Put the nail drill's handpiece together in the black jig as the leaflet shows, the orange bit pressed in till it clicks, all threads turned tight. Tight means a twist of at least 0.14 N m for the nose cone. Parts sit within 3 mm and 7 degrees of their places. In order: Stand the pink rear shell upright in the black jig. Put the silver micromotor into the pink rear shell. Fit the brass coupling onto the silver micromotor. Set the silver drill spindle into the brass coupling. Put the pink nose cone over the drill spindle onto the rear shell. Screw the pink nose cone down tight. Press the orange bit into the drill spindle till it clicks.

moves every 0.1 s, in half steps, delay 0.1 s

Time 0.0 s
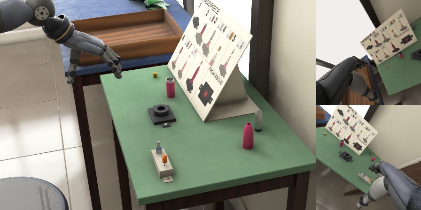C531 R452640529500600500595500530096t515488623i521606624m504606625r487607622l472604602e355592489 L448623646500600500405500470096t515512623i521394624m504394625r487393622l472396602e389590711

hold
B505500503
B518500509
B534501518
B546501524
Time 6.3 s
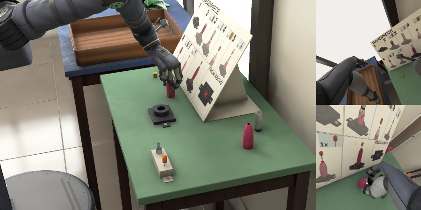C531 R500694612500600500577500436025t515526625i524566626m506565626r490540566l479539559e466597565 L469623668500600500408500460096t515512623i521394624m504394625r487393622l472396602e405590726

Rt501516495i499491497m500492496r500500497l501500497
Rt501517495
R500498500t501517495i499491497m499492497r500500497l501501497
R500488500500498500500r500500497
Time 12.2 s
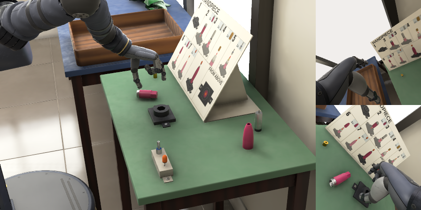C531 R485683599521596482593486535045t515506624i515587626m506544574r490540566l478539559e449591533 L469623668500600500408500460096t515512623i521394624m504394625r487393622l472396602e405590726

R485506524488464495500
R485506524488464495500
R485506524490464494500
R485506524490464494500
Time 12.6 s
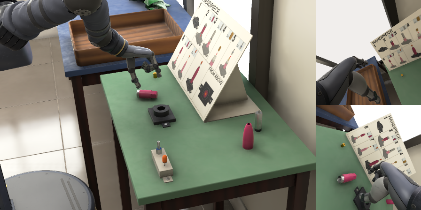C531 R482684604531593480579487560045t515506624i515588626m506544574r490540566l478539559e451590536 L469623668500600500408500460096t515512623i521394624m504394625r487393622l472396602e405590726

R485508524488464495500
R487510523489466497500e507490521
R487512523489466497500
R488514520490464494500
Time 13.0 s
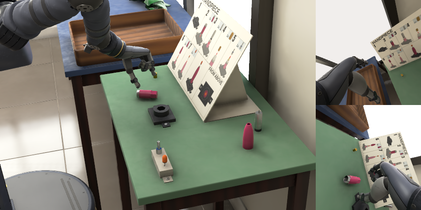C531 R479686609539590482559491580045t515506624i515588626m506544574r490540566l478539559e452589539 L469623668500600500408500460096t515512623i521394624m504394625r487393622l472396602e405590726

R489516517490464494500
R492516511488464495500
R496516505488464495500
R498512501491468496500
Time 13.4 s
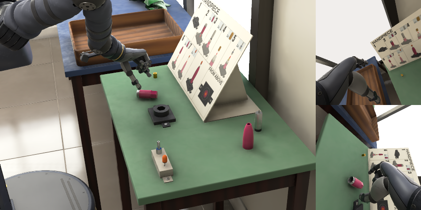C531 R478689613547587486535496594045t515506624i515588626m506544574r490540566l478539559e453589541 L469623668500600500408500460096t515512623i521394624m504394625r487393622l472396602e405590726

R499508498494476497500
R499504498496486497500
hold
hold
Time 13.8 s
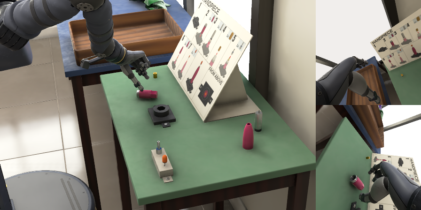C531 R477691613551585490519500598045t515506624i515588626m506544574r490540566l478539559e453589540 L469623668500600500408500460096t515512623i521394624m504394625r487393622l472396602e405590726

hold
hold
R500514500t500504500i500497500
R500530500t500512500i500489500
R500542500e522536507
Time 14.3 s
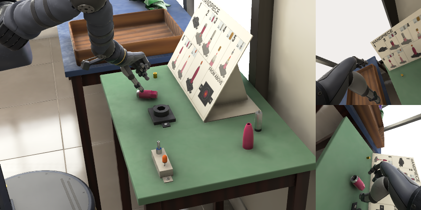C531 R477693613551585490520500598042t515508624i515586626m506544574r490540566l478539559e453590540 L469623668500600500408500460096t515512623i521394624m504394625r487393622l472396602e405590726

R500544500500498500500t500510500i500489500e521536505
R500532500t500509500i500487500e514530506
R500518500t500508500i500487500
R498508501t500509500i500493500
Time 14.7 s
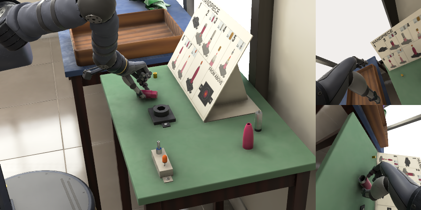C531 R478701613551585490519500598021t515522625i515570626m506544574r490540566l478539559e457598541 L469623668500600500408500460096t515512623i521394624m504394625r487393622l472396602e405590726

Rt500501500i500496499
Rt500506498i501491497m500500499r500500498l501500499
Rt501511496i502484495m500500497r500500497l501500497
Rt502517495i503483494r500500497
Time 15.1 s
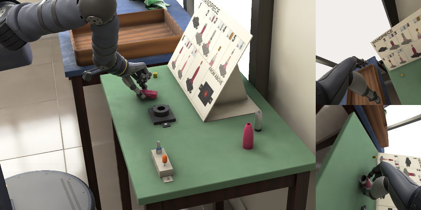C531 R478701613551585490519500598015t515525624i515564625m506544574r490540565l479539559e458599541 L469623668500600500408500460096t515512623i521394624m504394625r487393622l472396602e405590726

Ri503484495m500500497r500500497l501500497
R500498500m500500497r500500497
R500496500m500500497r500500497l501501498
R500492500m500500497r500500497l500500498
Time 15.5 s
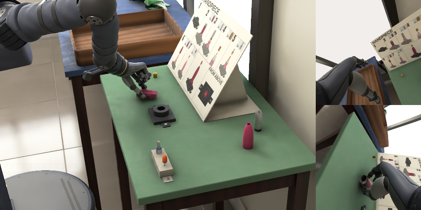C531 R478701613551585490519500598014t515525624i516563625m506544570r490540562l479539555e458599541 L469623668500600500408500460096t515512623i521394624m504394625r487393622l472396602e405590726

R500488500
R500482500m500500497r500501497l500500498
R498478501
R498476501m500500497
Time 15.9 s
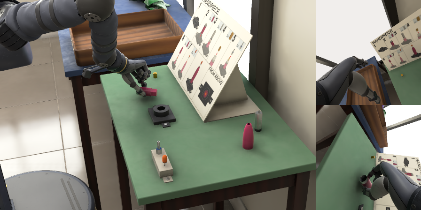C531 R478698613551585490519500598014t515525624i516563625m506544566r491540558l479540553e457597541 L469623668500600500408500460096t515512623i521394624m504394625r487393622l472396602e405590726

R500476500m500500497r499501498l500501499
R501474497501502502500
R503474496510510506500
R503474494520518512500m500501499r500502499l500501499
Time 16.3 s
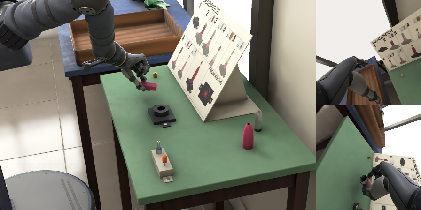C531 R478693613550586491520499598014t515525624i516563625m506544563r490541557l479541552e454592540 L469623668500600500408500460096t515512623i521394624m504394625r487393622l472396602e405590726

R506478486525522514500
R508480482525522514500
R510482481525522514500
R510484481525522514500
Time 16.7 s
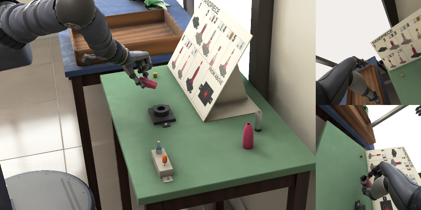C531 R479688610540591500537484592014t515525624i516563625m506545562r490543556l478541551e447595527 L469623668500600500408500461096t515512623i521394624m504394625r487393622l472396602e405590726

R509486479525522514500e459528449
R510486476524522515500e459526456
R510488476524522515500e458530455
R510490476525522514500e457536457
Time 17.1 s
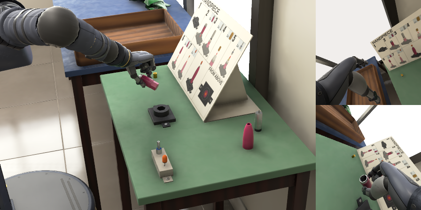C531 R481685605531594512554473580014t515525624i516563625m506545562r490543556l478541551e438602516 L469623668500600500408500460096t515512623i521394624m504394625r487393622l472396602e405591726

R512492476525522514500
R512494476524522515500
R509494475524522515500
R509494475525522514500t503516496i501485495
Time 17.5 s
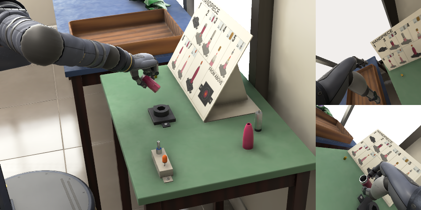C531 R483684601524594525569465564014t515525624i516563625m506545562r490543556l478541551e429609508 L469623668500600500408500461096t515512623i521394624m504394625r487393622l472396602e405590726

R510494476525522514500
R511496474524522515500
R511498474524522515500
R511498474524522515500
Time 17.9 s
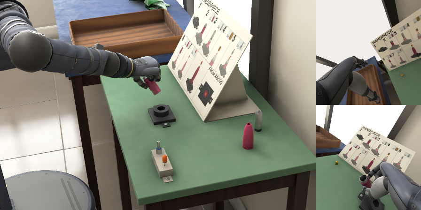C531 R485682596519590540582463544014t517525624i515563625m506545562r490543556l478541551e422611504 L469623668500600500408500460096t515512623i521394624m504394625r487393622l472396602e405590726

R508498473525522514500
R508498473525522514500
R509500475524522515500
R509502475525522516500
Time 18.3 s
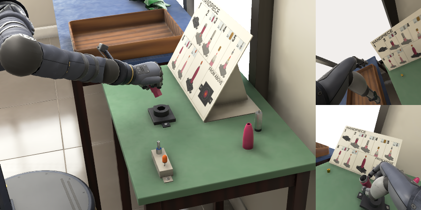C531 R487682590518583553591466523014t517525624i515563625m506545562r490543556l478541551e417612502 L469623668500600500408500460096t515512623i521394624m504394625r487393622l472396602e405590726

R509502475526522515500
R509502475525522514500
R509502475525522514500t500517496
R509504475525522514500
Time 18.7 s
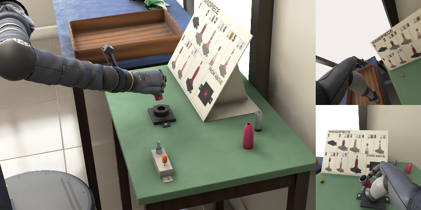C531 R489682585519573565597474501014t517525624i515563625m506545562r490543556l478541551e413614500 L469623668500600500408500460096t515512623i521394624m504394625r487393622l472396602e405590726

R507506476524522515500e483516493
R507508476525524516500e480524492
R506510481526524515500e479530491
R504512486525522514500e480536492 Le500500500
